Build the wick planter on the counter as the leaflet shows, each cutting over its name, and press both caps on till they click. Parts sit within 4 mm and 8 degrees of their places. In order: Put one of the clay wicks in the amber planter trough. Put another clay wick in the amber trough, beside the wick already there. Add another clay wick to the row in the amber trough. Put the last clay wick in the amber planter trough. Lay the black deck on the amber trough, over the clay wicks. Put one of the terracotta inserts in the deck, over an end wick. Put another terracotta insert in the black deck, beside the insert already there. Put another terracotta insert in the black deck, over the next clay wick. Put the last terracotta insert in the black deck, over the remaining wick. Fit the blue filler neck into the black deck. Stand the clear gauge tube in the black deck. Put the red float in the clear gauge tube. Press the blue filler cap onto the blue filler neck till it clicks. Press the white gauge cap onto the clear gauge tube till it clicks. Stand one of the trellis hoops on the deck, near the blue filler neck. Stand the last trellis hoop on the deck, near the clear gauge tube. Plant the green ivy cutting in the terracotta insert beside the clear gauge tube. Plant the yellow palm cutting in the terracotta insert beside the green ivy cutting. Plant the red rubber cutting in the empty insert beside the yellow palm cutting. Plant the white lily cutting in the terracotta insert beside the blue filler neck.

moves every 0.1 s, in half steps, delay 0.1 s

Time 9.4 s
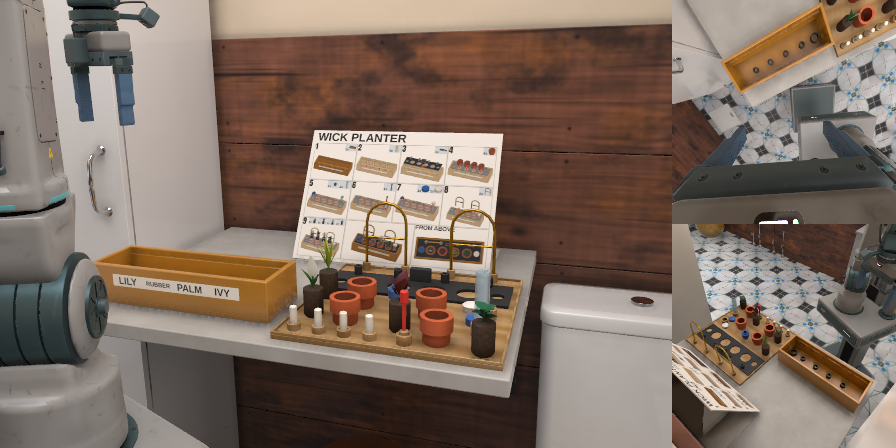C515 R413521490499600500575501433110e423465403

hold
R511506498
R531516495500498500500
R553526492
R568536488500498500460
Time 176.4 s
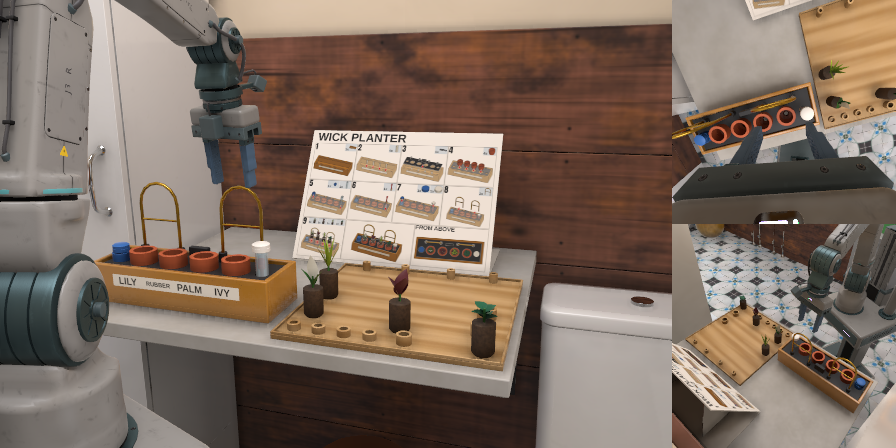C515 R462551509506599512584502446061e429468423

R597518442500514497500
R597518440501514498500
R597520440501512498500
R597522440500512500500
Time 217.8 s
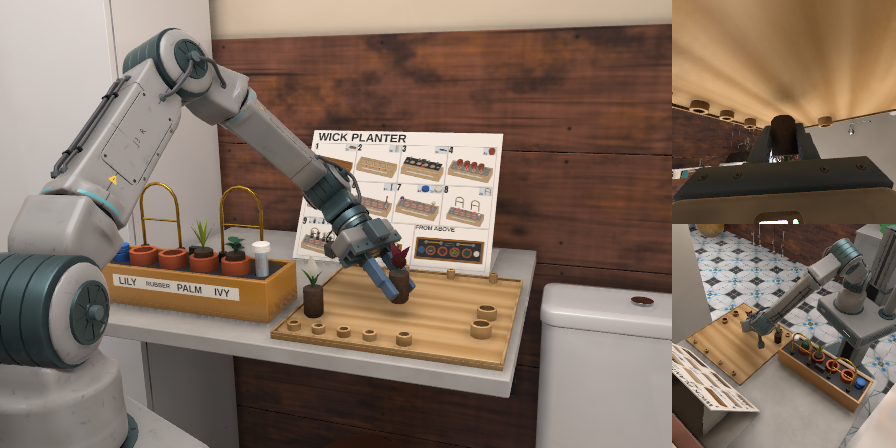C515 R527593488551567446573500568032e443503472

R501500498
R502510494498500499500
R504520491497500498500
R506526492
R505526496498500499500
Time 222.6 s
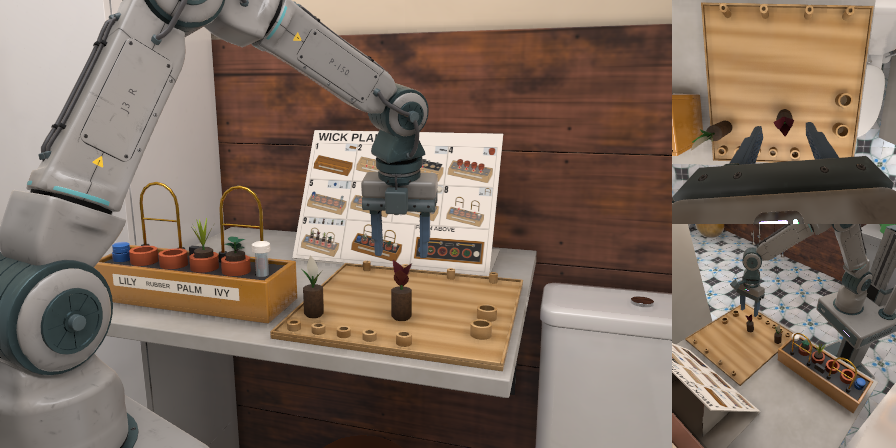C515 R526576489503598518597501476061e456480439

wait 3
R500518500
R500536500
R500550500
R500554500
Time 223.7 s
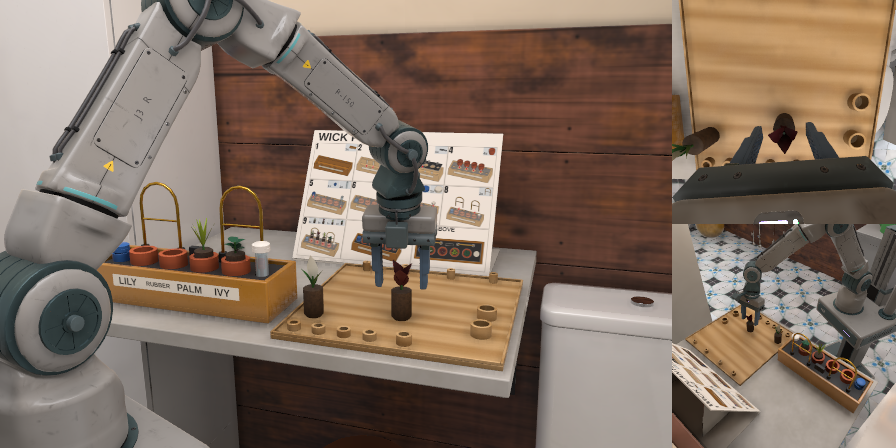C515 R526591489503598518597501476061e461485443

hold
hold
hold
R498500499500500500460
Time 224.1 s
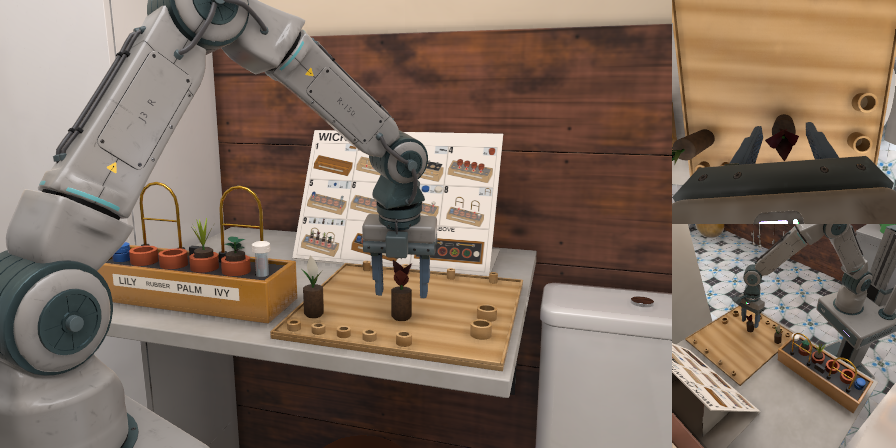C515 R526592489504598518597501476061e461485443

R500500500500500500460
R500500500500500500460
R500500500500500500490
R500500500500500500490
R500500500500500500490
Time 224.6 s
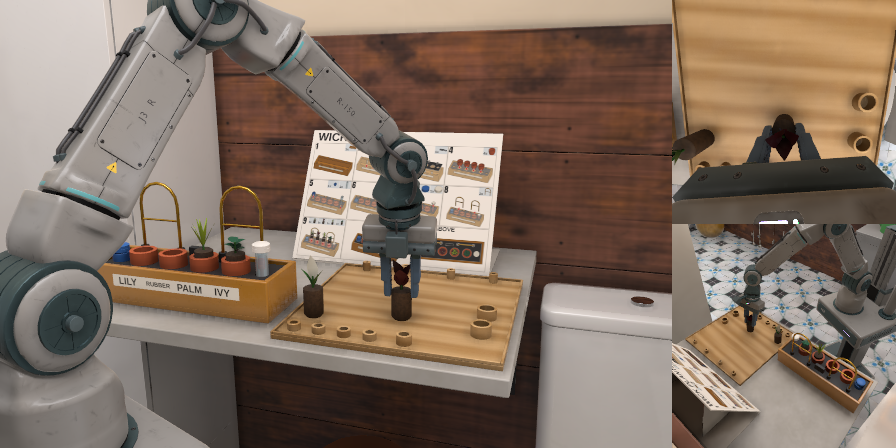C515 R526593489503598518597501476032e461485443

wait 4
R498478499
R494454501
R478428506500504500500
R459414515500508500500e444466481
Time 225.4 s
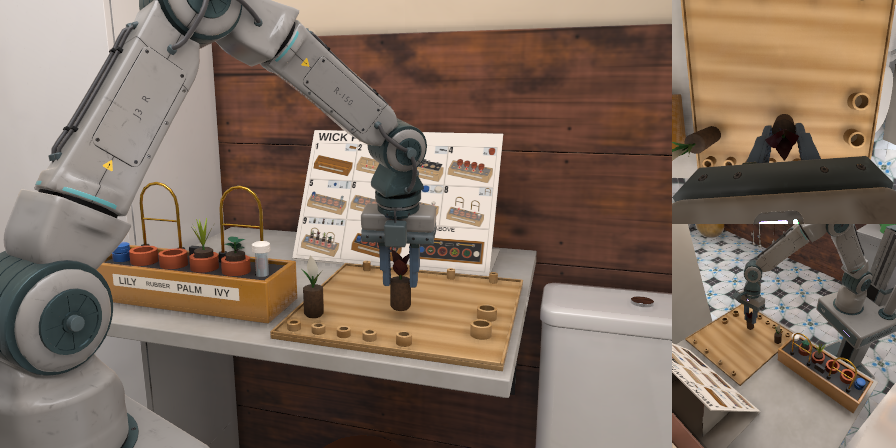C515 R524584490504598518597501475032e457482441

R437412521500510500500
R421422526500512500500
R411434526499514502500
R406440530499516502500
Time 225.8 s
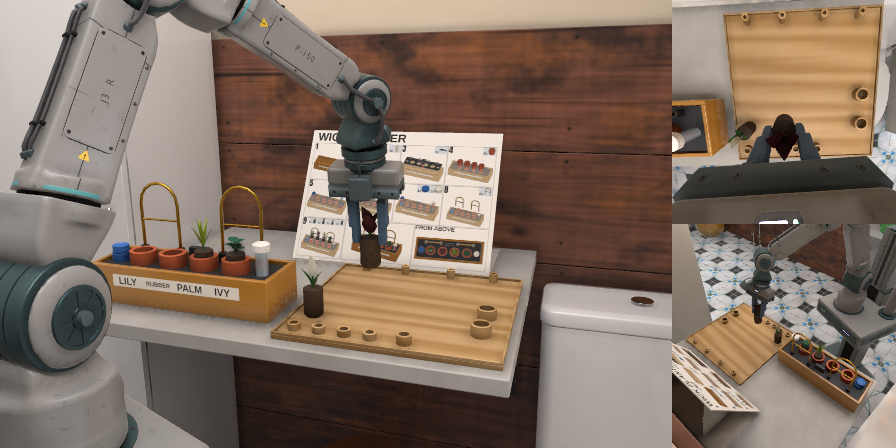C515 R509568494505598518594501467032e443474434

R402448532500516500500
R399452533500516500500
R397458531499516502500
R395460532499516502500
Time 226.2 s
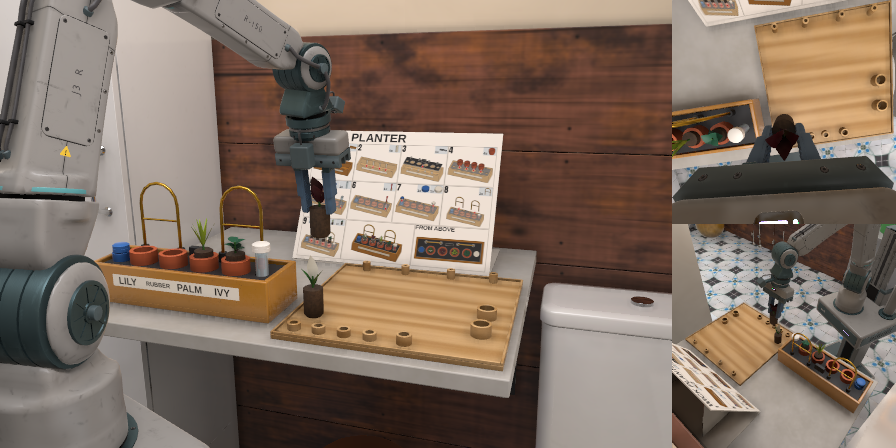C515 R488558501507598516590501456032e433469427

R394464533502518501500
R394466533502518501500
R394472533500518500500
R392476535499518502500
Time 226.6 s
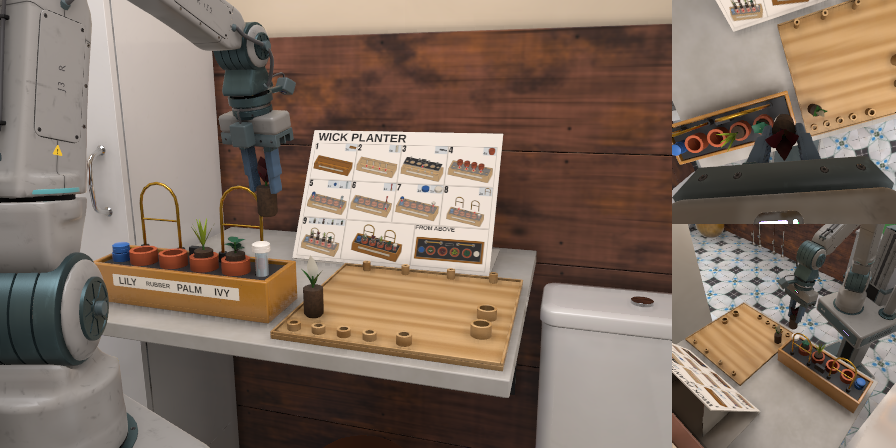C515 R466551507509598515583501445032e427468421

R391480537500518500500
R391488534500518500500
R391502534500518500500
R394518533502518501500
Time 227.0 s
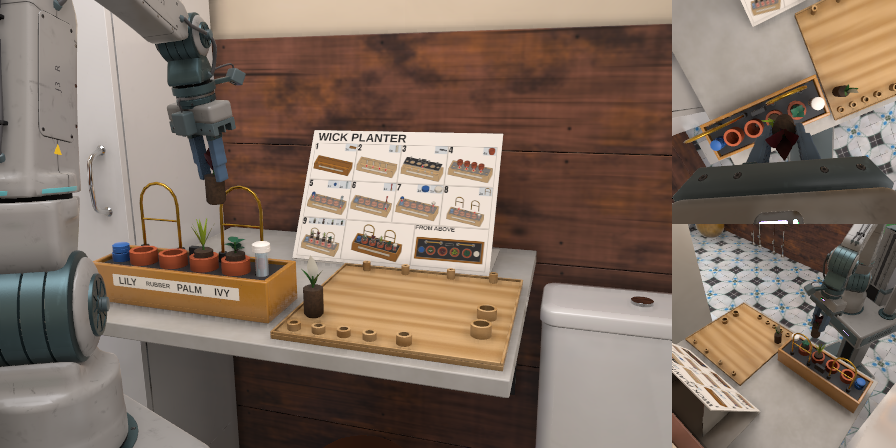C515 R443548514511599513575500434032e422468423

R406546530502516501500
R422570525502512501500
R452580514500508500500
R478574506
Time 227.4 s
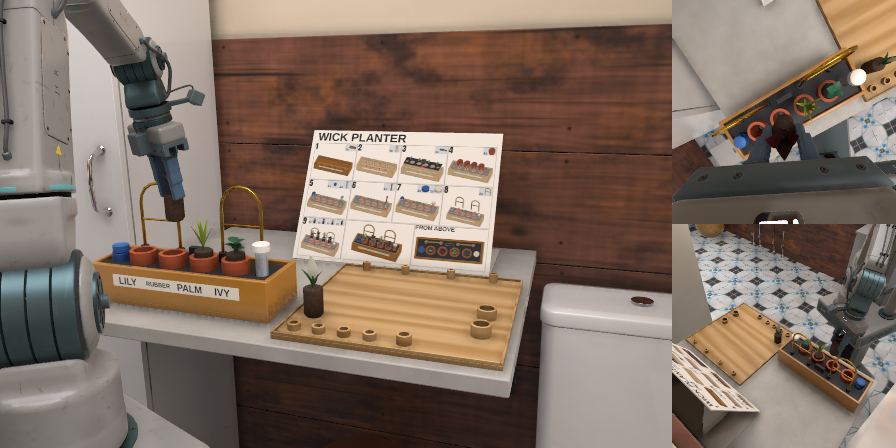C515 R426561520512599512569501427032e417471431

R494552501
R500532500
R500514500
R500506500
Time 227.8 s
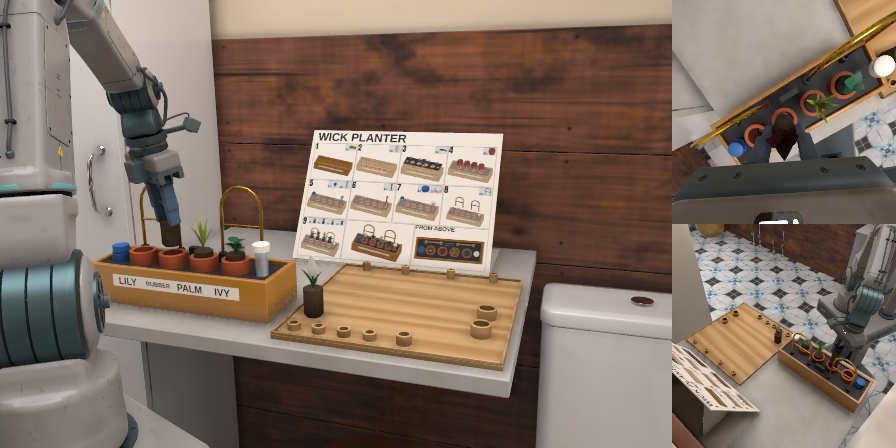C515 R426569520512599512568501427032e416472434

R500502500
hold
hold
R501500498
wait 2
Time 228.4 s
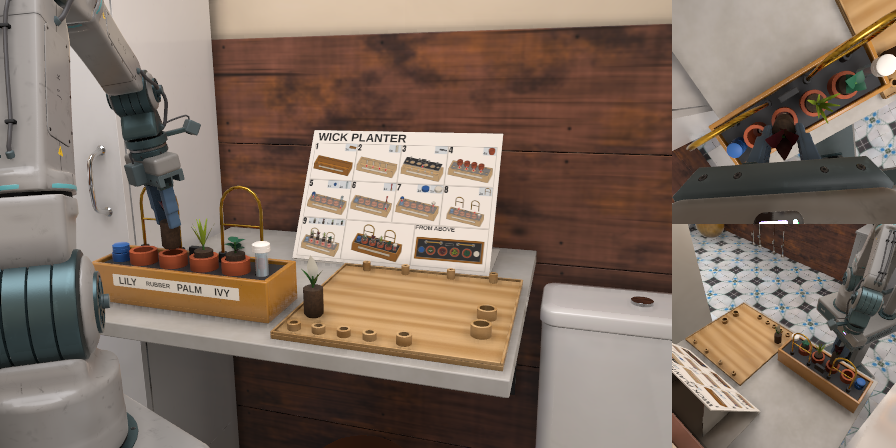C515 R426569520512599512568501427032e416472434

hold
R502508501
R502514501
R502516501
R501516498
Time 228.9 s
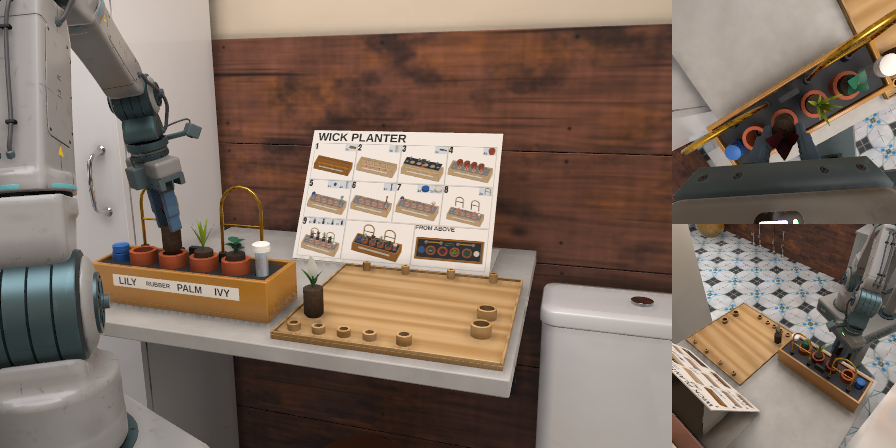C515 R426571520512599512569501427032e416472435

R501522498e491506508
R500530500
R497536500
R500536500
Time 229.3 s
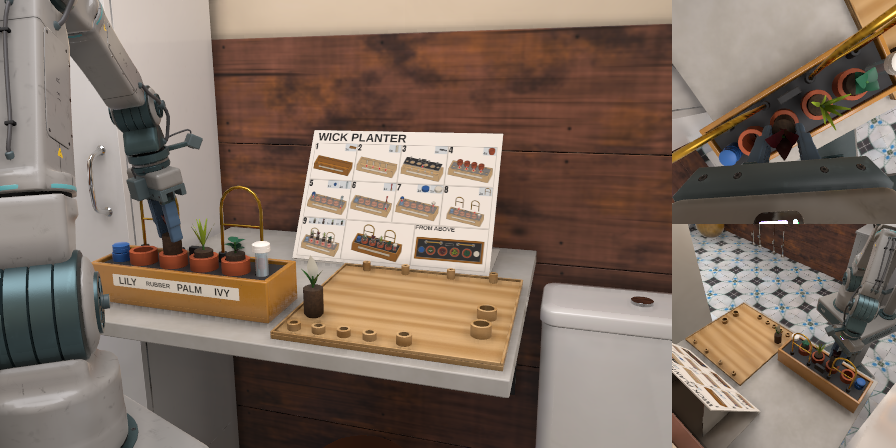C515 R426578520512599512568501427032e415474438

R501528498
R501518498
R501508498
hold
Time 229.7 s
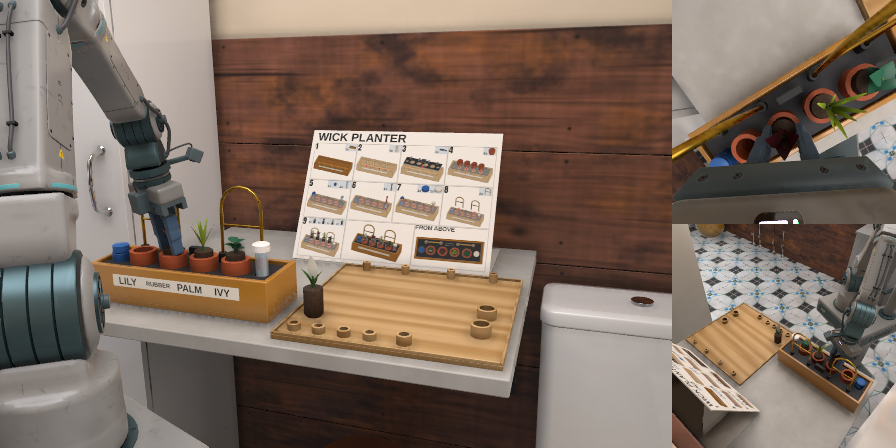C515 R426582520512599512568501427032e414475440

hold
R500502500500500500511
hold
hold
hold
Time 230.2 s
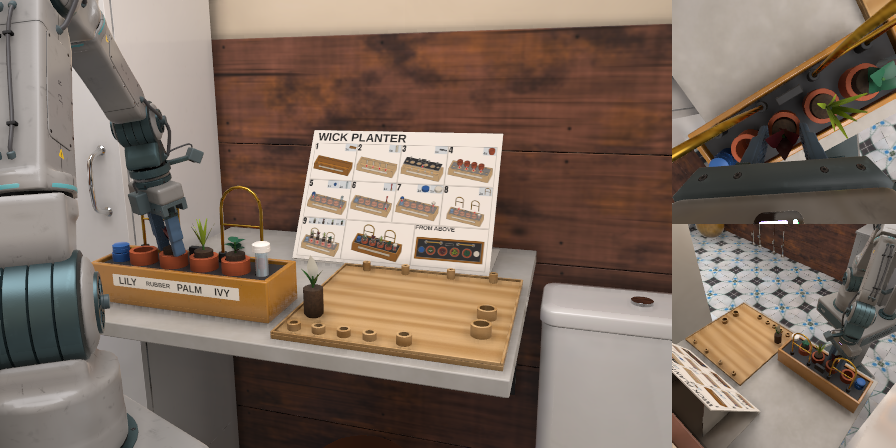C515 R426582520512599512568501427043e414475440

R498490499
R497472498
R493444492
R490418490
R507412483
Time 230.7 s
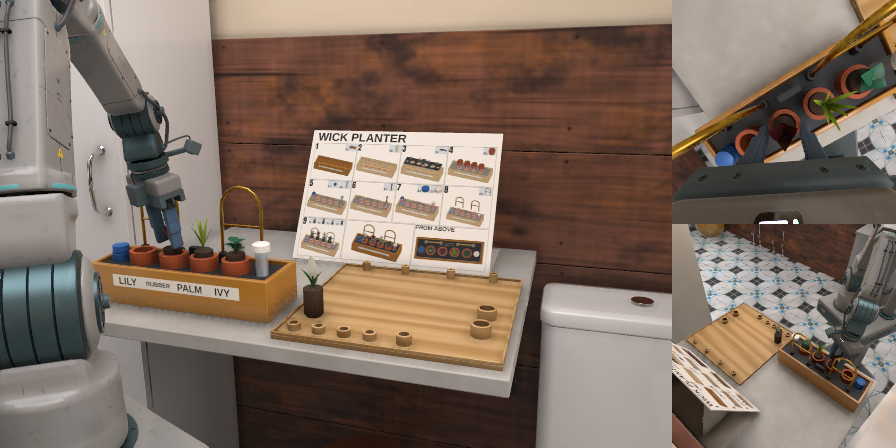C515 R425574519512599512568501427043e415472434

R541424478
R574450470501502498518
R595472466
R602490463501504498500
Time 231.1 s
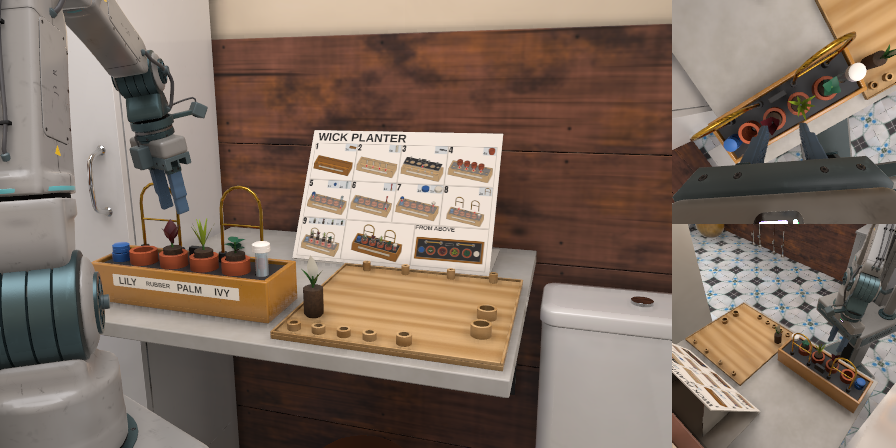C515 R435560514513598513568501427059e421469424

R606498461501504498500
R604504460502502497500
R604506460502502497500
R603510461501504496500
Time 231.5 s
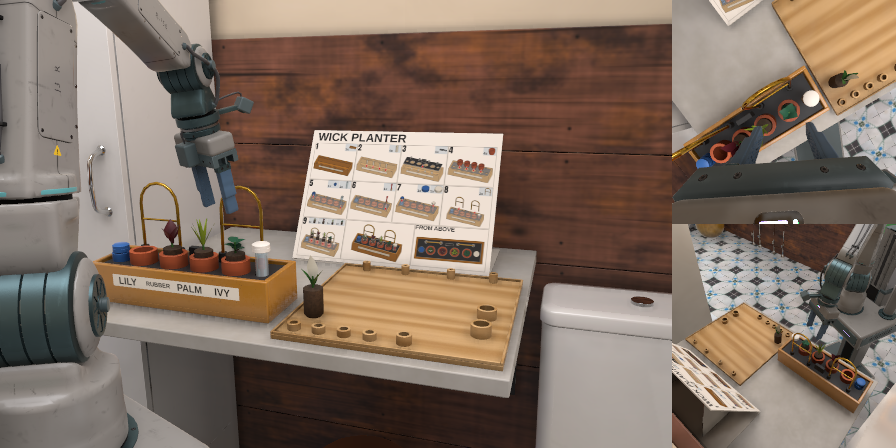C515 R457560506514598515567502426061e425468420

R604512463
R603516461501502498500
R603522461502504497500
R585532468
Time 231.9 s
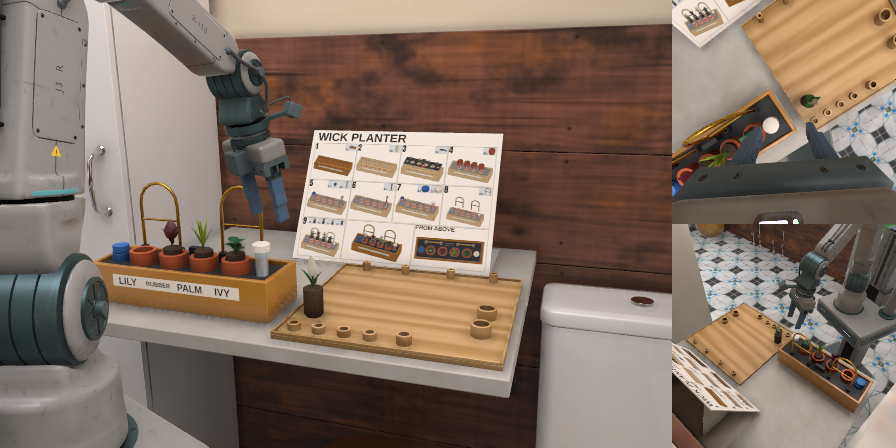C515 R478563498516598515565501424061e429468421

R561544478
R534542488
R514532495e500506520
R501518498e495502514
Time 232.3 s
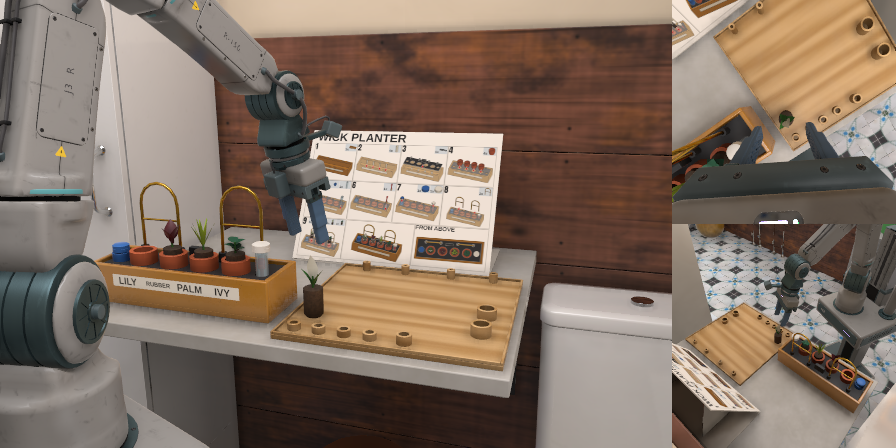C515 R489570494517597516564501423061e432469426

R497510500
hold
R501502498
hold
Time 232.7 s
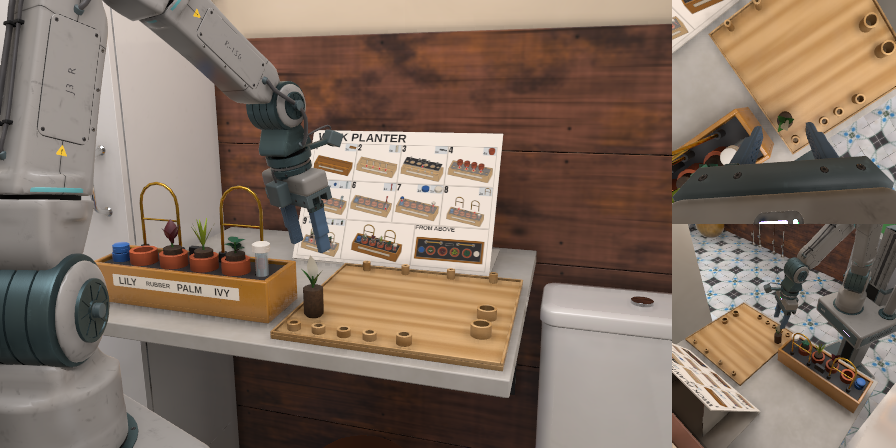C515 R490573494517597516564501423061e432470428

hold
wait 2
R502520501501502498500
R502540501
R500556500
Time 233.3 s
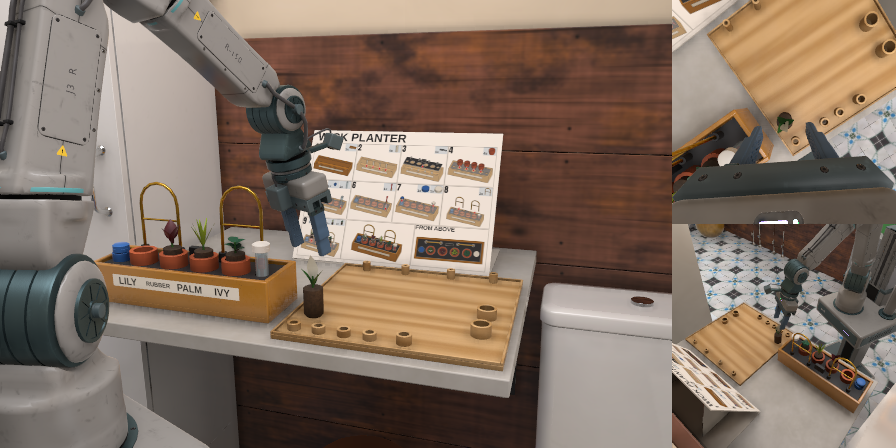C515 R490577494518597516564501423061e432471430

R502560501
R501560498
R500554500
R498540499
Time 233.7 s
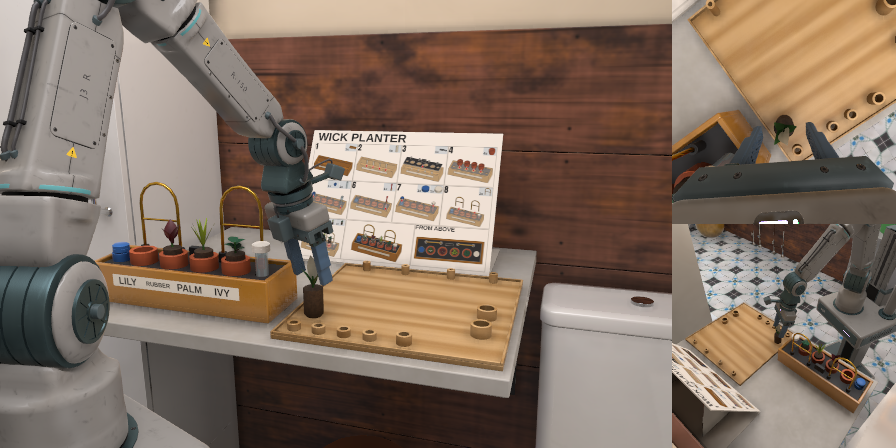C515 R490588494518597516563501423061e434473436

R498524499
R501510498
hold
hold
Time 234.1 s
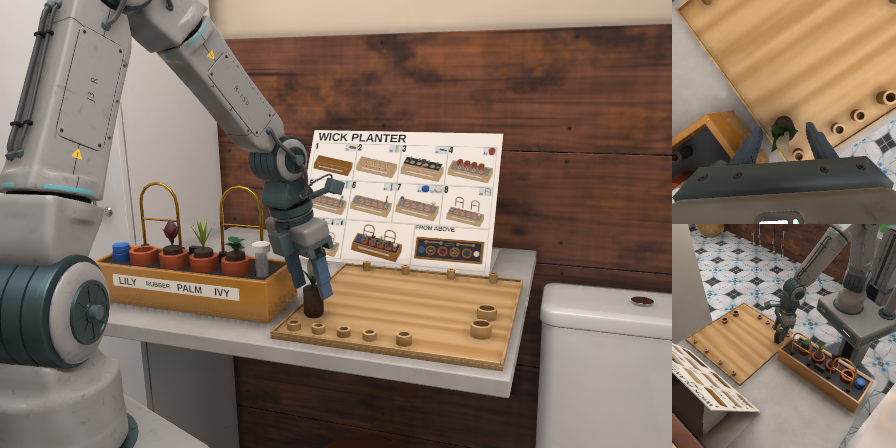C515 R490593494518597516563501423061e436475439

R499500502500500500460
R499500502500500500460
R500500500500500500460
R500498500500500500490
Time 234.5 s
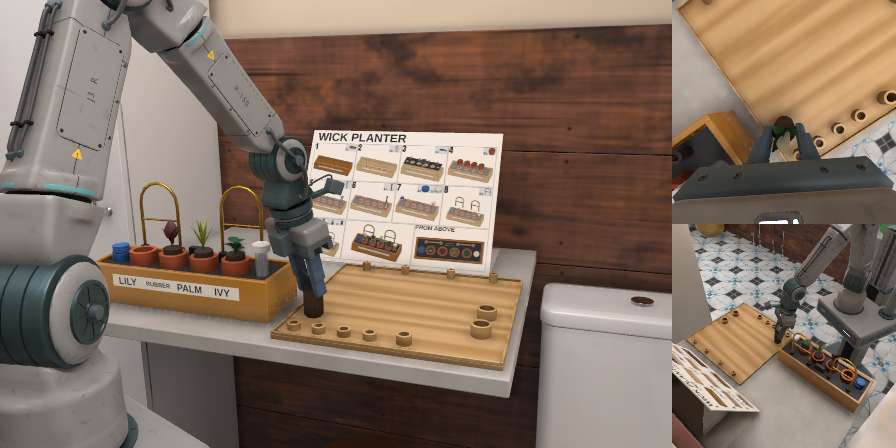C515 R490593494518597516563501423032e436475439

R500498500500500500490
R500500500500500500490
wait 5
R500478500
R499454502
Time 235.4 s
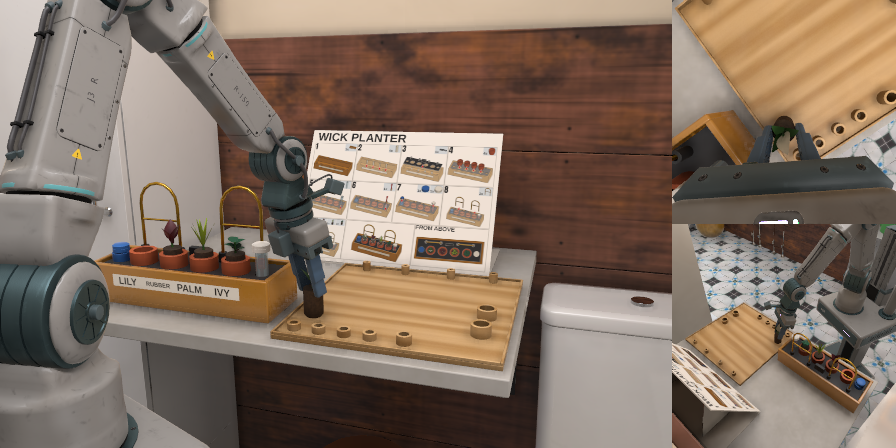C515 R490591494518597516563501423032e435474438

R492426504
R482410507500502500500
R466402512500504500500
R453404517500504500500
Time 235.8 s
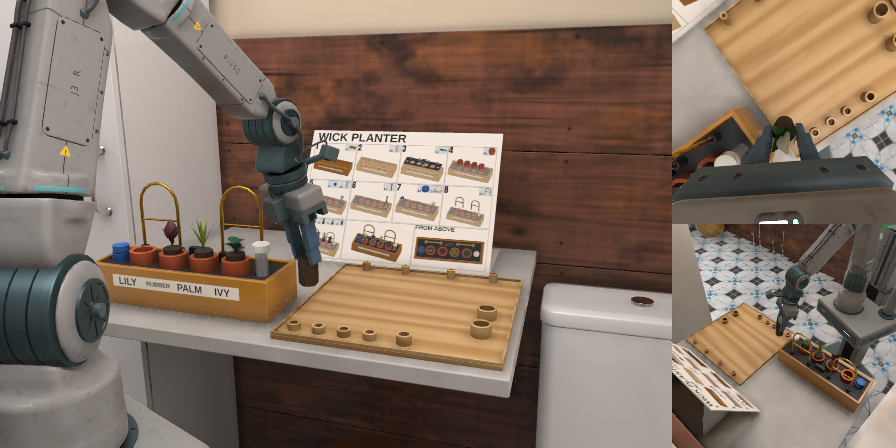C515 R486574496518597516563501422032e430470428

R438414527500506500500
R425426531499506502500
R414438536499508502500
R407450538500508500500
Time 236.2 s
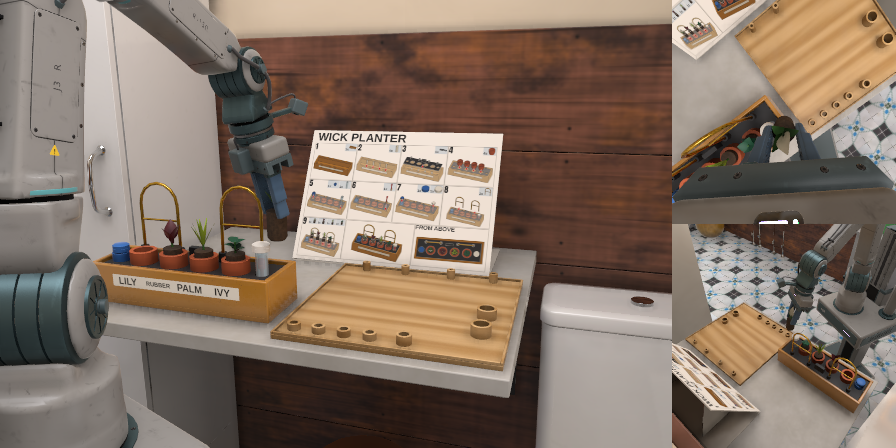C515 R471558501519597515559501419032e426467419

R403462540500508500500
R400470541500510500500
R396478543500510500500
R396484543500510500500
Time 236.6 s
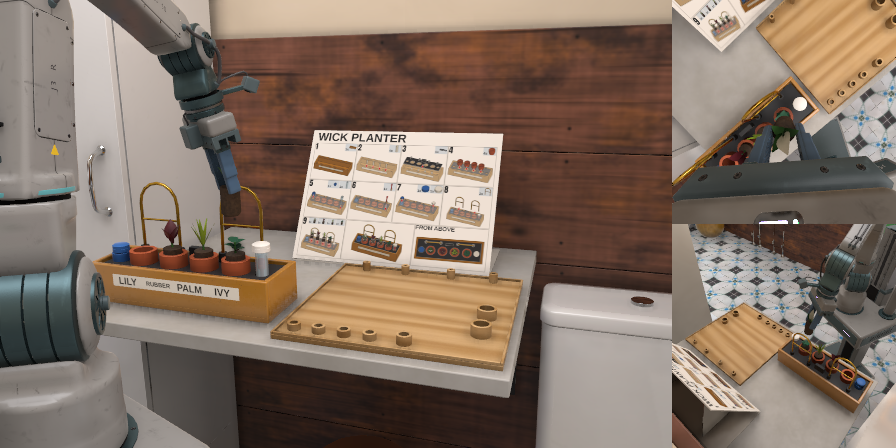C515 R450551510520597513553500415032e422467420

R396492543500510500500
R396498543500508500500
R396508543502508501500
R398518541502510501500
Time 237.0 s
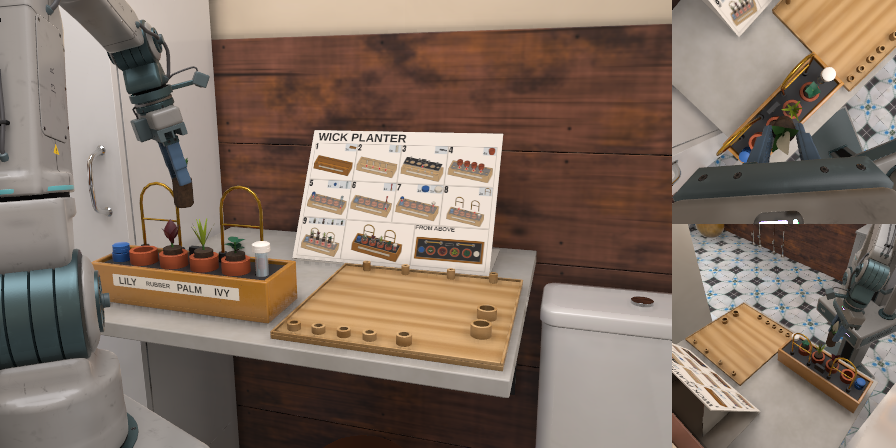C515 R428550518521597511547500412032e416470427

R407540538500508500500e454522548
R422560532500506500500
R447570521500504500500
R475568511
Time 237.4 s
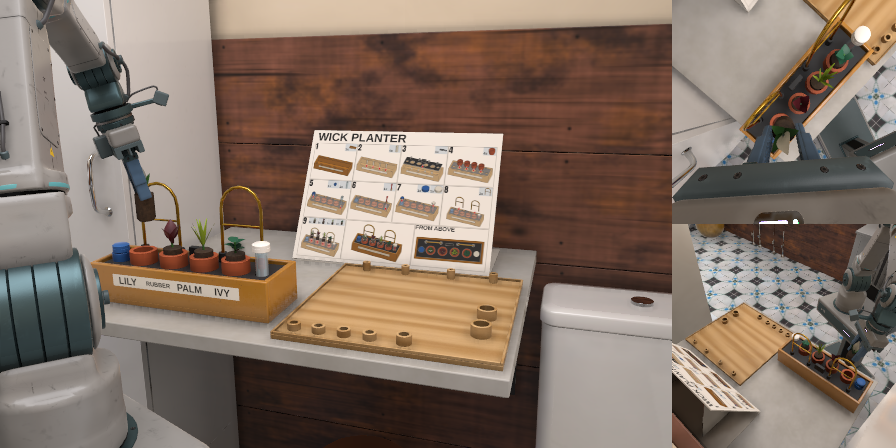C515 R412561525522597510543499410032e408474437

R493550502
R498530499
R501512498
R500506500
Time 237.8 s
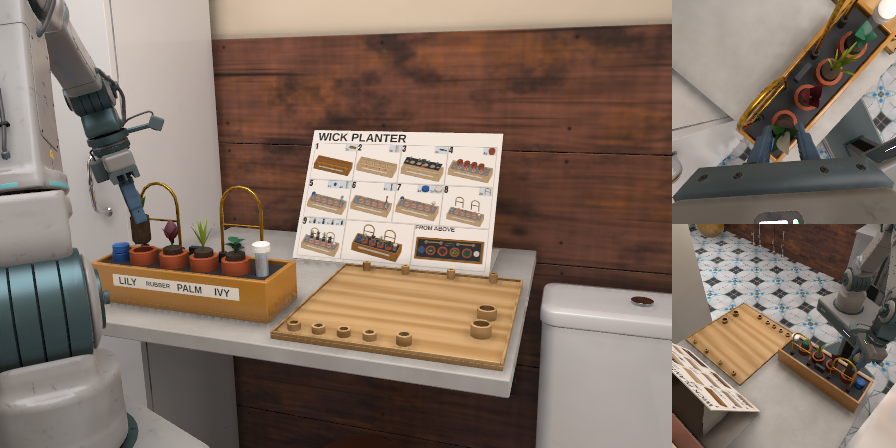C515 R411569525521597510543500410032e406476440

hold
R500502500
hold
hold
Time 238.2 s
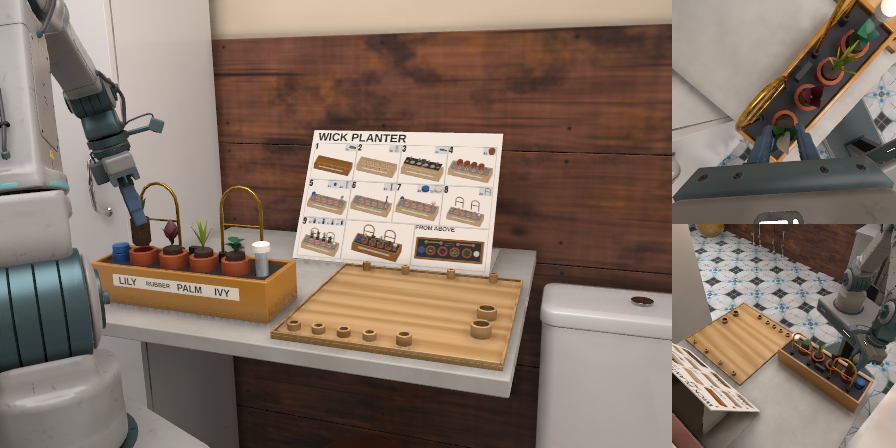C515 R411569526521597510543500410032e406476440

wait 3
R501506498501500498500
R501514498
R501516498
R502516501
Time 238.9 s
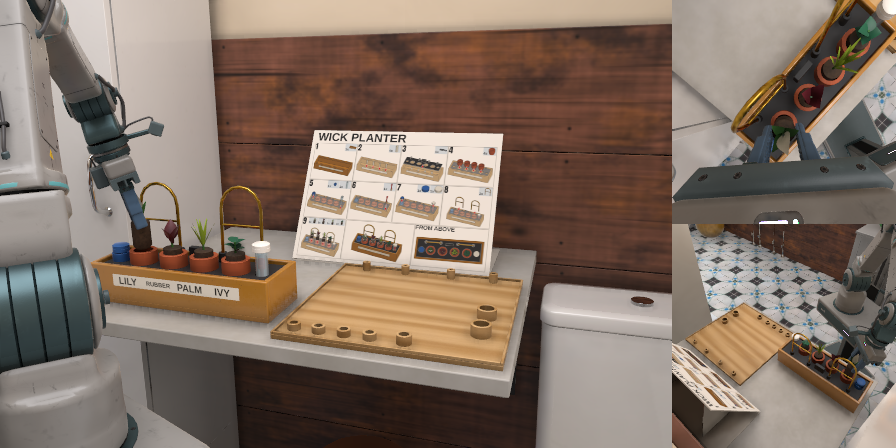C515 R411571525522597510542500409032e406476440

R502522501
R500530500
R500536500
R500534500
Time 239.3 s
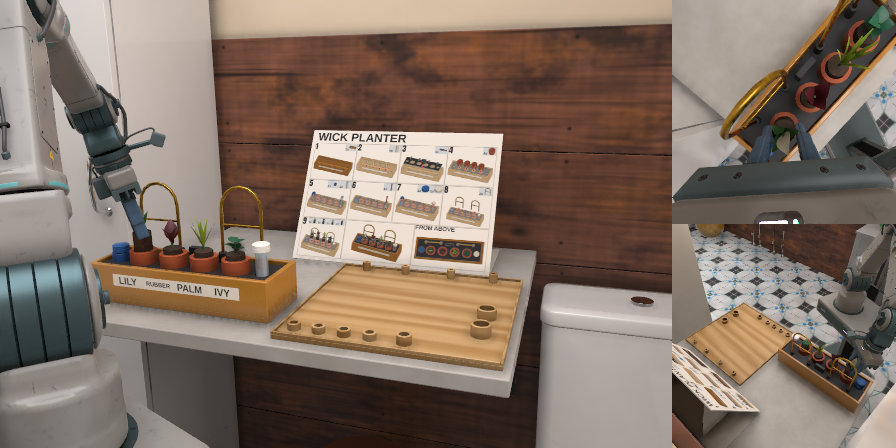C515 R411576526522597510542500409032e405477442

R500526500
R498518499
hold
hold
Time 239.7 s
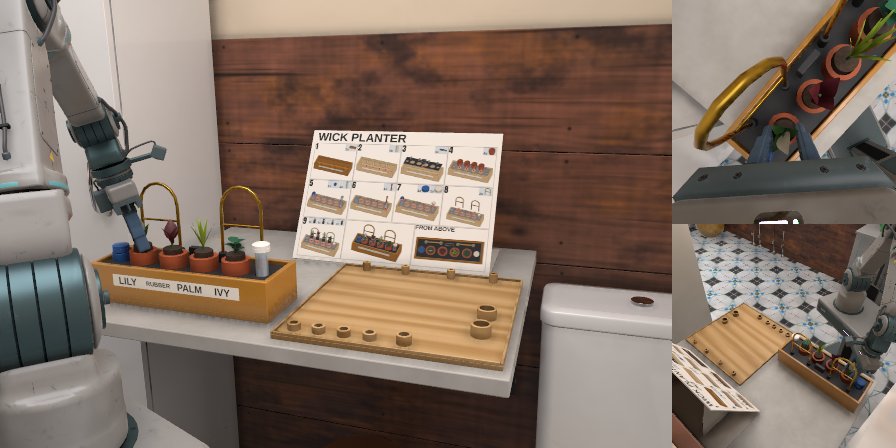C515 R411582526522597510542500409032e404479445

R501500498
hold
R501500498500500500512
hold
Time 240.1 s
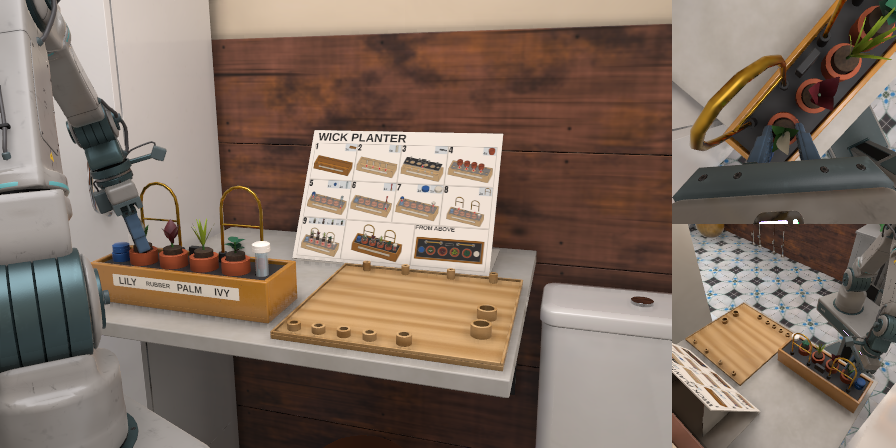C515 R411582525522597510542500409040e404479445

hold
hold
R500496500
R496482499
R490464497
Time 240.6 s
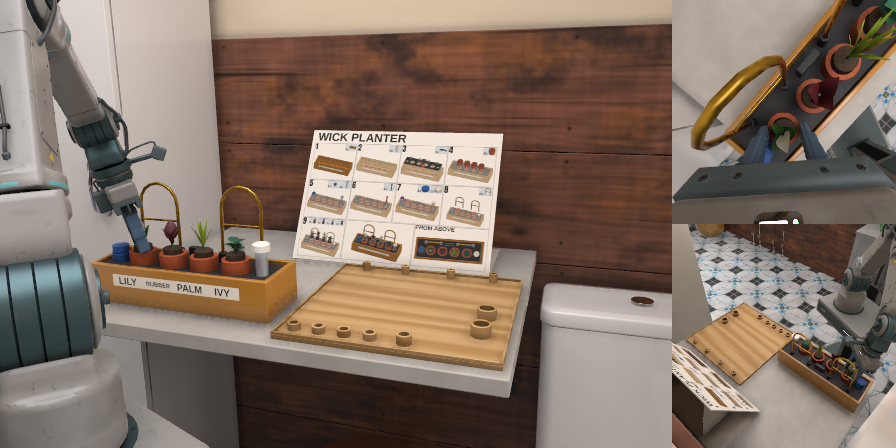C515 R411580525522597510542500409044e404479444

R485440494
R483420490
R483406485
R484404478
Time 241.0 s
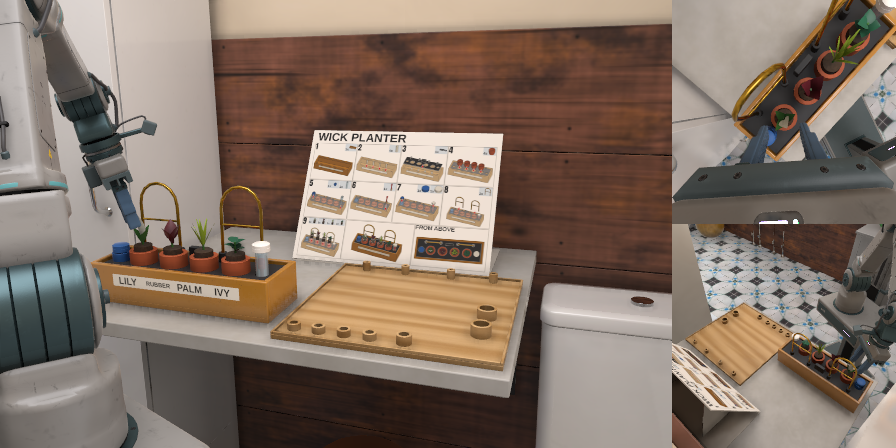C515 R407565523522597511543500410044e406475437

R480414460
R475430439499500502540
R471452421499500502540
R468470415500500500540
